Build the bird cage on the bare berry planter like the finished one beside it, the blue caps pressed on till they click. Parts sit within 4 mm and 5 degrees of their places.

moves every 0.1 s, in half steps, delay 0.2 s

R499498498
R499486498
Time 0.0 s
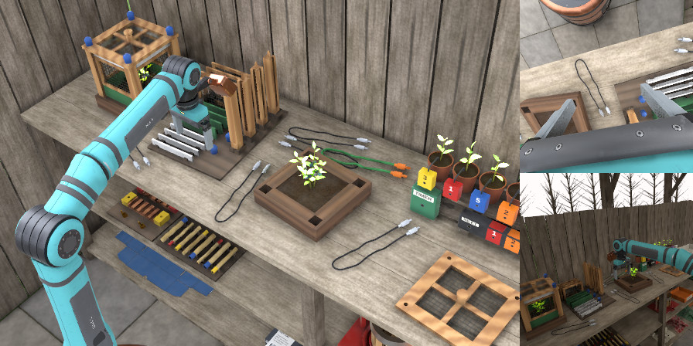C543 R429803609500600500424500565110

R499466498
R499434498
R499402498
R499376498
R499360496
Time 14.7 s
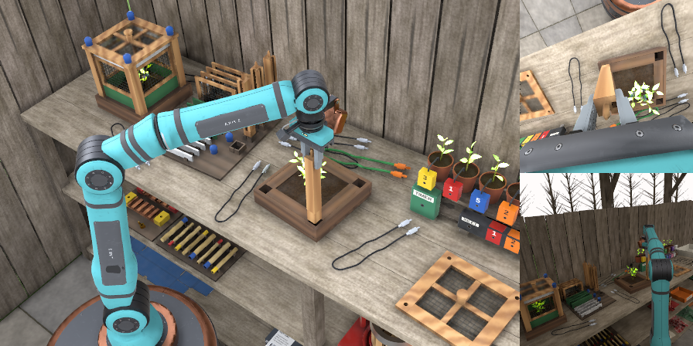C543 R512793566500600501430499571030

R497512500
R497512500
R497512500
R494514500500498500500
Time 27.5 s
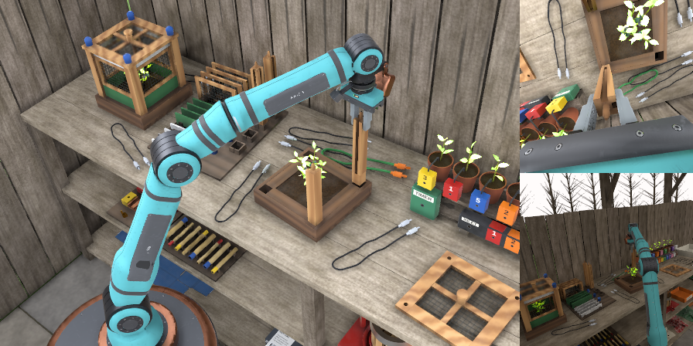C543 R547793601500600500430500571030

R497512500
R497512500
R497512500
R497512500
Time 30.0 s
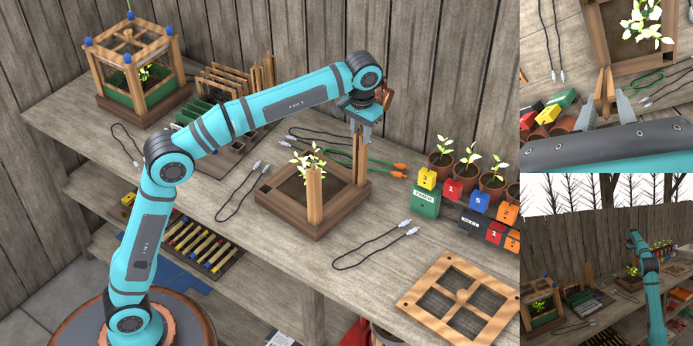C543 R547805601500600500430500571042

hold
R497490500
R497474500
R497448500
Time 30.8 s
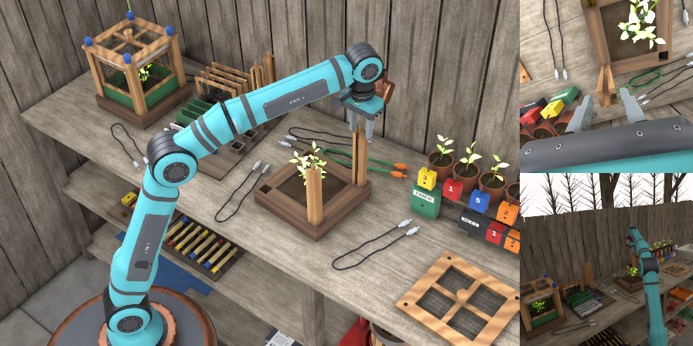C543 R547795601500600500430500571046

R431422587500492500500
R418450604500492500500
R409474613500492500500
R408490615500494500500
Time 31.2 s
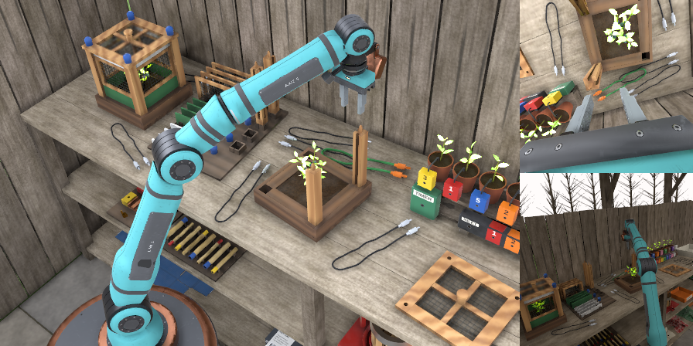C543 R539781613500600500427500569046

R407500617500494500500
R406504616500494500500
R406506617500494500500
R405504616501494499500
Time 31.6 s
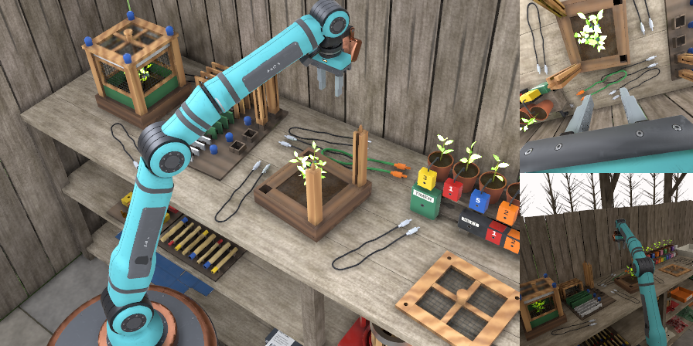C543 R525781631500600500425500566046

R404504615
R402506613
R397506610501502502500
R395506609501506502500
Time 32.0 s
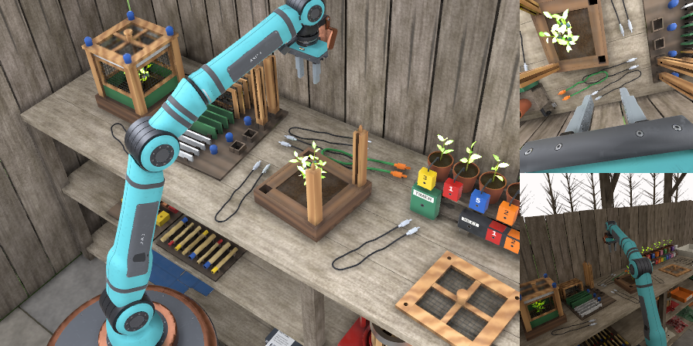C543 R510782649501600500423501564046

R396508609501504502500
R398510608500500500500
R399514609500494500500
R402516609500490500500
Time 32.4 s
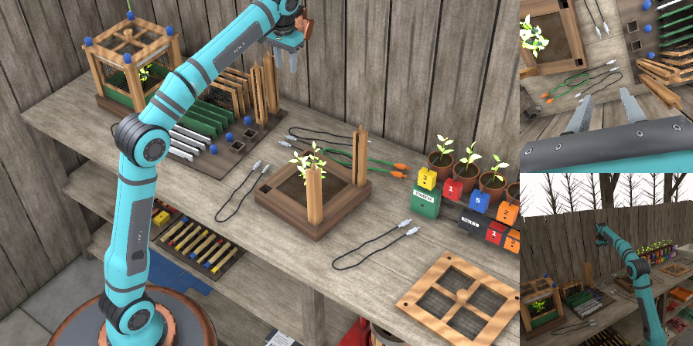C543 R494784667500600500425500566046

R407518606501488502500
R416520596501488502500
R434520574503490500500
R454516551503492500500
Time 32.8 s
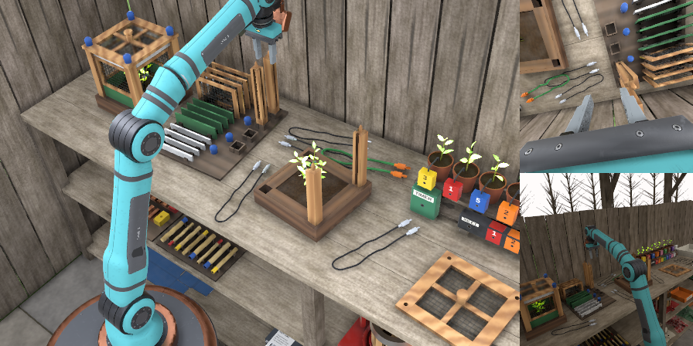C543 R480787684500600499421501561046

R475510526
hold
R497500502
hold
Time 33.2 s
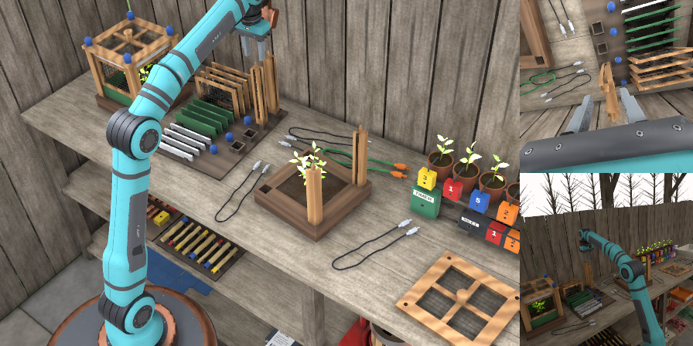C543 R474789691500600500419500558046

hold
hold
hold
R499498496
R501498494
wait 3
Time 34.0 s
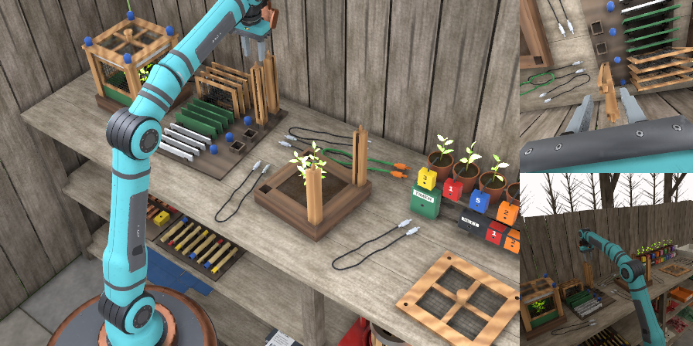C543 R474789691500600500419500558046

R499518498
R499540498
R499566498
R499580498
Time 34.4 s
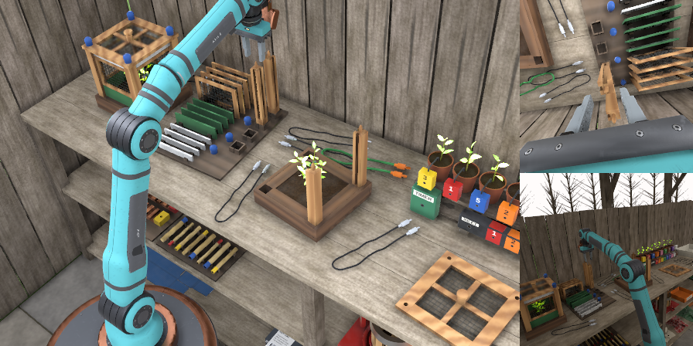C543 R474790690500600500419500558046

R499576498
R499562498
R499538498
hold
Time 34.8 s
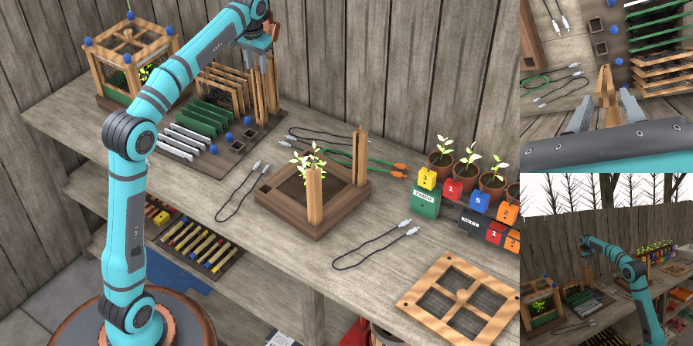C543 R474804691500600500419500558046

hold
hold
hold
R499498498500500500472
hold
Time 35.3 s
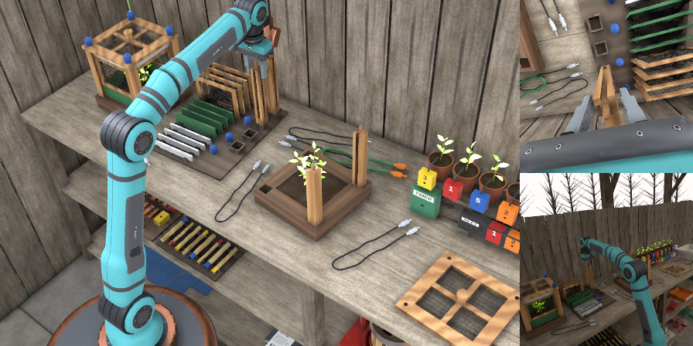C543 R474806691500600500419500558046

hold
hold
R500488497
R500470497
R499442498
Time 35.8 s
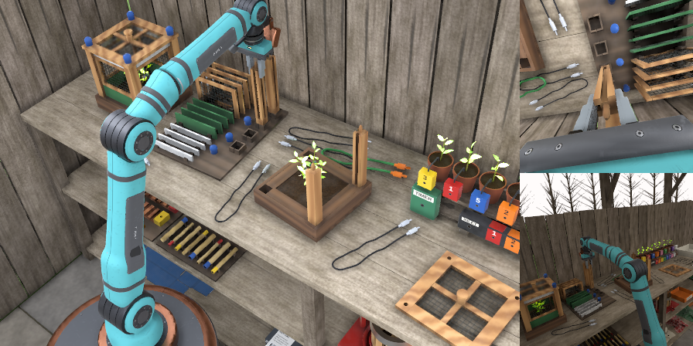C543 R474806691500600500419500558030

R499412498
R502392486
R510386463500502500500
R520400432500504500500
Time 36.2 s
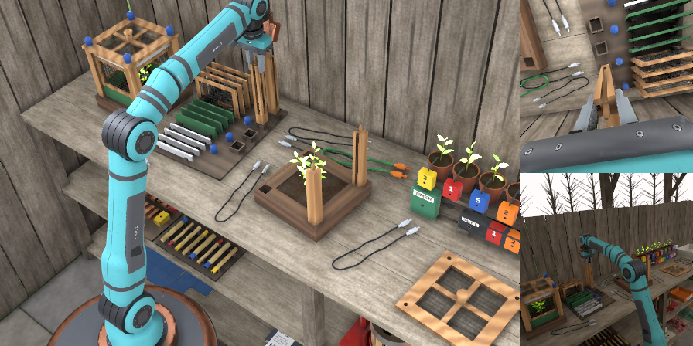C543 R474800691500600500419500558030

R529428400500506500500
R538458380500508500500
R546484371500508500500
R555498370499508498500
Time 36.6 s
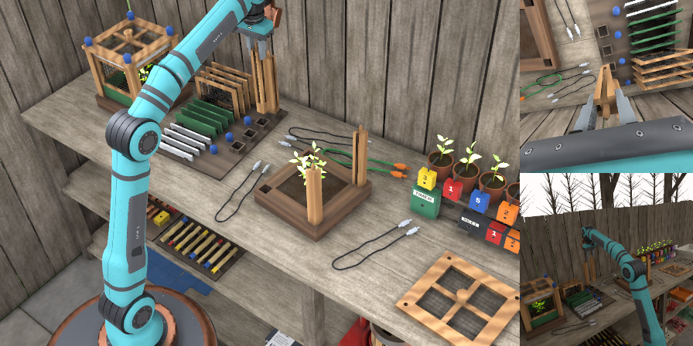C543 R477784683500600500420500560030

R562508375499506498500
R573514383
R583522393
R595526404500502500500
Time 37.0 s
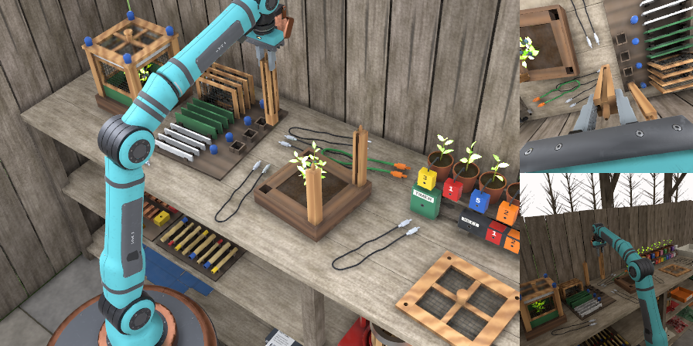C543 R485782663500600500422500563030

R601526409500504500500
R597522420500508500500
R584520432499516498500
R560522451499518498500
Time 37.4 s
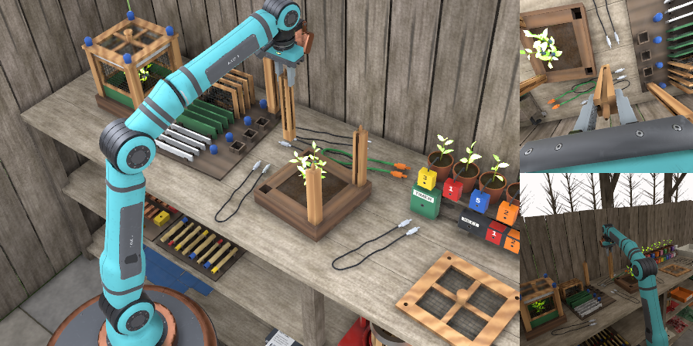C543 R502787645499600501424499565030

R536526471
R516526485
hold
R499506499
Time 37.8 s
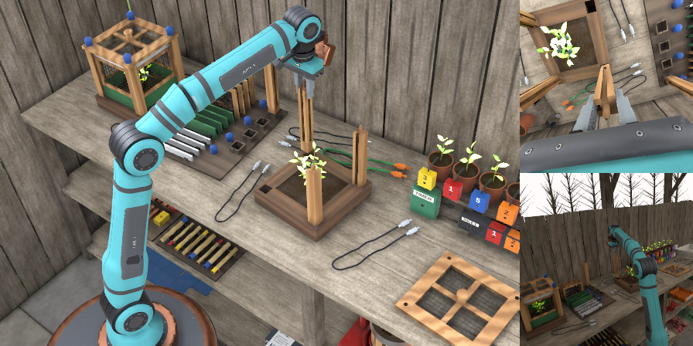C543 R511791637500600500429500570030

hold
hold
hold
hold
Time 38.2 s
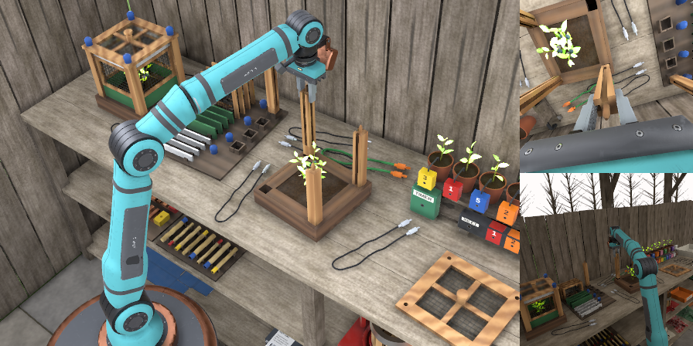C543 R512793637500600500429500571030

hold
R494496503
hold
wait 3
R496498499
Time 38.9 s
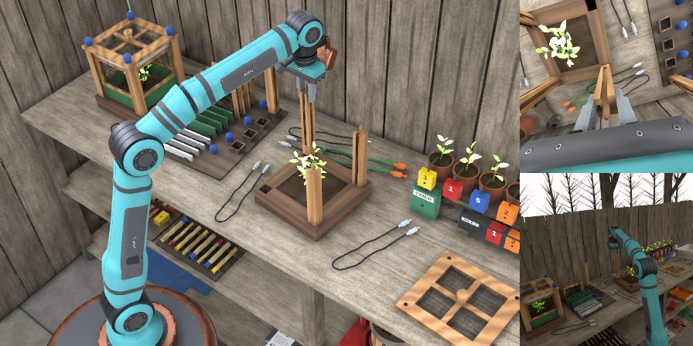C543 R512793637500600500429500571030

R496500499
R496504499
R497506500
R497510500
R497510500
R497512500
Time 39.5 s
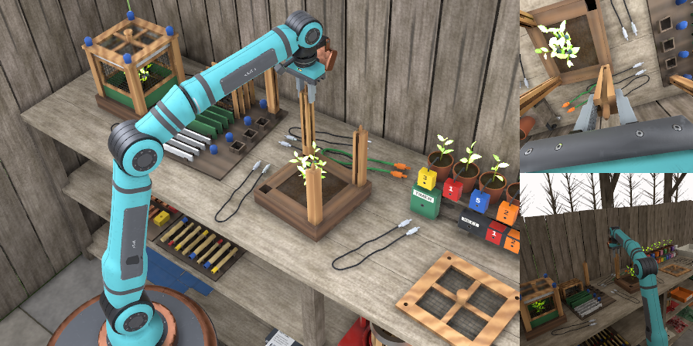C543 R512794637500600500429500571030

R496512499
R497512500
R497512500
R497512500
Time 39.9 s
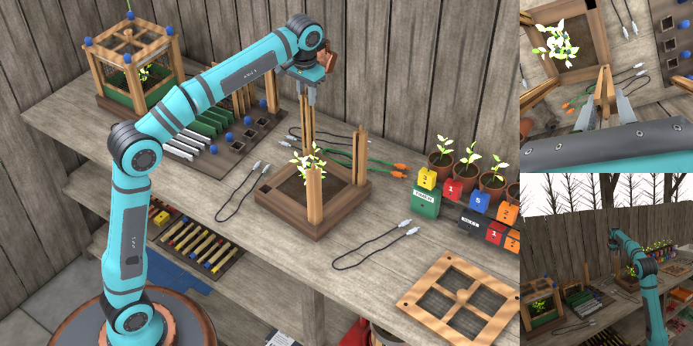C543 R512797637500600500429500571030

R497512500
R496512499
R496512499
R496512499
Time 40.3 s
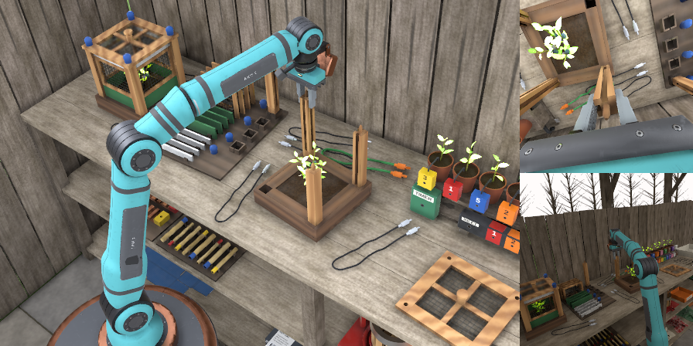C543 R512799637500600500429500571030

R497512500
R497512500
R497512500
R497512500
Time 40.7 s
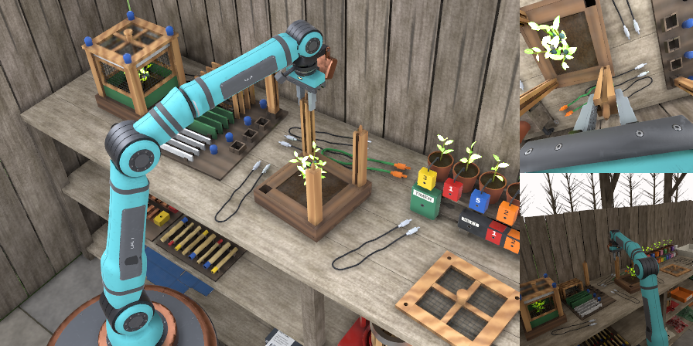C543 R512801637500600500429500571030

R496512499
R497512500
R497512500
R497508500
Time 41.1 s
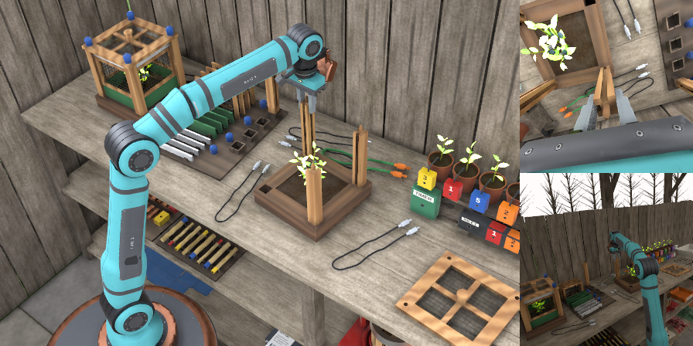C543 R512804637500600500429500571030

hold
hold
hold
R497498500500500500516
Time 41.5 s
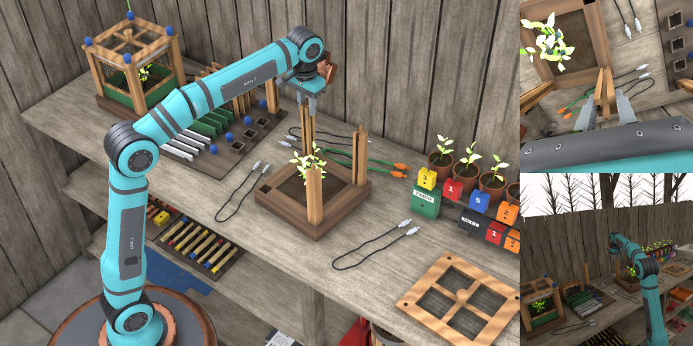C543 R512805637500600500429500571030

hold
hold
hold
R497494500
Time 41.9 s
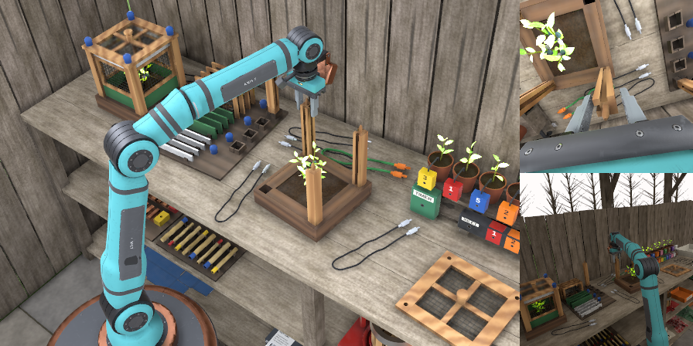C543 R512806637500600500429500571046

R497478500
R497454500
R497420500
R494394503
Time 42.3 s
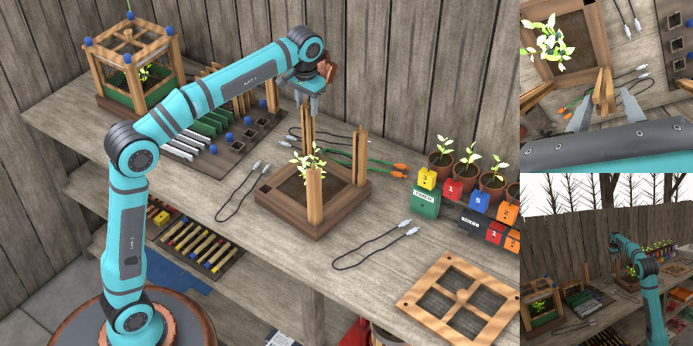C543 R512803637500600500429500571046

R492396517500512500500
R485412535500526500500
R478434560500540500500
R471446579500546500500
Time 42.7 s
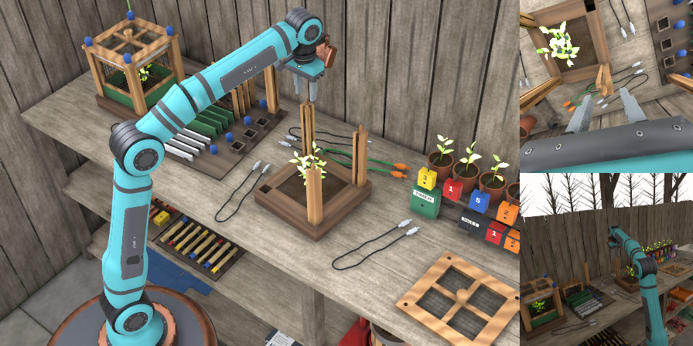C543 R511788639500600500433500574046

R466454590500550500500
R463462598500550500500
R462468598500550500500
R462474595500550500500
